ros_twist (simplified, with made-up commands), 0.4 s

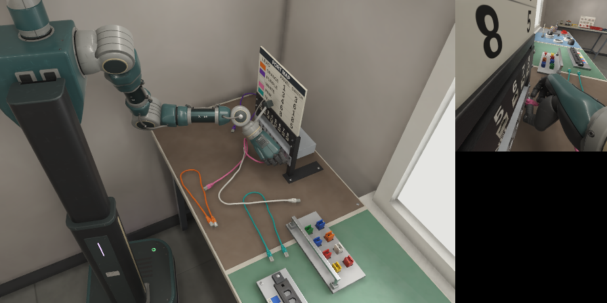R 35 -661 895, 2 -54 -84, -97 -21 11, 8, tips 17 31 107, 18 64 108, 6 43 77, -10 40 68, -21 39 59. Base. Camera -835 -306 1908, 67 -12 -73, -18 -98 0

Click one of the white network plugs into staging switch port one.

twist: {linear: {x: -0.163, y: 0.026, z: -0.010}, angular: {x: 0.01, y: -0.18, z: -0.37}}
gripper: {position: 0.007}
thumb: {thumb_x: 0.000, thumb_y: 0.000, thumb_z: 0.000}
index: {index_x: 0.000, index_y: 0.000, index_z: 0.000}
middle: {middle_x: 0.001, middle_y: -0.001, middle_z: -0.004}
ring: {ring_x: 0.000, ring_y: 0.002, ring_z: -0.007}
little: {little_x: 0.000, little_y: 0.000, little_z: 0.000}
cmd_vel: {linear: {x: 0.000, y: 0.000}, angular: {z: 0.000}}
